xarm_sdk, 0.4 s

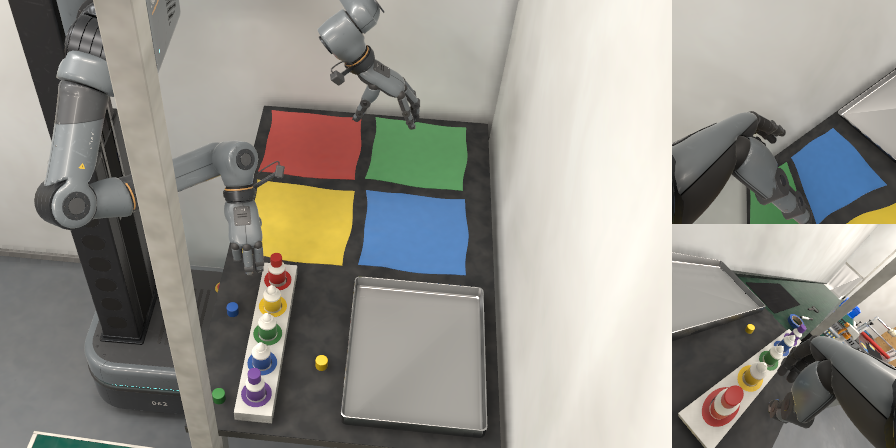R 347 -328 146, 1 0 -100, 22 -98 0, 36, tips 17 20 123, 26 73 124, 6 73 124, -13 40 67. L 602 -75 345, 0 0 -100, -100 0 0, 96, tips 17 13 122, 29 -106 123, 6 -107 125, -18 -107 121. Base. Camera 587 -1446 1492, -4 68 -74, 100 9 2
right.set_servo_cartesian([347.0, -328.2, 146.1, -179.9, -0.7, 12.4])
right.set_gripper_position(323)
right.move_thumb(16.7, 20.0, 123.1)
right.move_index(25.9, 72.9, 124.3)
right.move_middle(5.6, 73.0, 124.1)
right.move_ring(-13.1, 40.3, 66.5)
left.set_servo_cartesian([601.9, -75.4, 344.5, 180.0, 0.0, -90.0])
left.set_gripper_position(850)
left.move_thumb(16.8, 12.6, 122.0)
left.move_index(29.1, -106.0, 123.5)
left.move_middle(5.6, -106.9, 124.6)
left.move_ring(-18.0, -107.0, 121.0)
base.move(0.0, 0.0, 0.0)

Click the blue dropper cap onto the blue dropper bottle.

right.set_servo_cartesian([300.6, -367.4, 120.5, -180.0, -0.5, 10.0])
right.set_gripper_position(324)
right.move_thumb(16.8, 20.1, 123.1)
right.move_index(26.1, 73.7, 124.1)
right.move_middle(5.6, 72.9, 124.2)
right.move_ring(-13.1, 40.3, 66.6)
